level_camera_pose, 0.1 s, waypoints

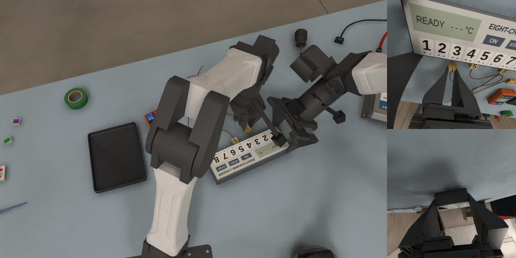R 156 795 420, -65 71 -27, 39 1 -92, 70. L 70 793 454, -8 98 18, -92 0 -39, 15. Camera 1670, -7 87 49, 100 8 0
R539699355435571473539501408070 L517698363492598518408500461015

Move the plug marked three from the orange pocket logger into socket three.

R539699355435571473539501408060 L518698362492598517408499462006
